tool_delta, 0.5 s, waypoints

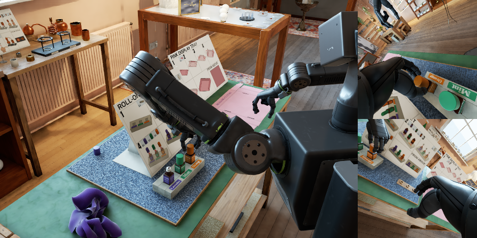R 317 607 1037, 0 100 0, -73 0 69, 41, tips 12 12 105, 20 66 106, 6 67 106, -8 34 55, -18 33 50. L 44 704 955, 0 100 0, -90 0 -44, 33, tips 13 -17 104, 20 -62 105, 5 -62 105, -8 -34 49, -18 -34 45. Base. Camera 1678, 0 52 85, 100 0 0

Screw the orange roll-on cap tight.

R500500500500500500501t500500500i500500500m500500500r500500500l500500500 L500500500500500376506t500503500i500497500m500496500r500500506l500501505 B500500500
